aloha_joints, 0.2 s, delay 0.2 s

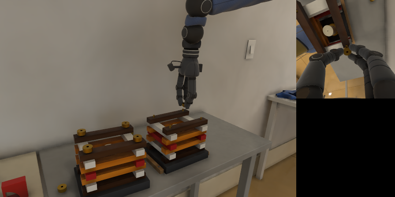R joints 122 50 -123 119 -73 13 -165, 663 -310 192, 1 1 -100, 78 -63 0, 12, tips 0 -16 176, 15 19 178, -15 18 178. Torso joints 631. Base. Camera 261 379 456, 63 -72 -31, -75 -66 2
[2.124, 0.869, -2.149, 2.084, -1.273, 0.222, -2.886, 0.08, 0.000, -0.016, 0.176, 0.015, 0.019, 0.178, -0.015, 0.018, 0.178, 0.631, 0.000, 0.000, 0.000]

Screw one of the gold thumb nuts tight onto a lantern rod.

[2.110, 0.855, -2.144, 2.078, -1.265, 0.215, -2.876, 0.00, 0.000, -0.004, 0.171, 0.015, 0.008, 0.174, -0.015, 0.007, 0.174, 0.631, 0.000, 0.000, 0.000]
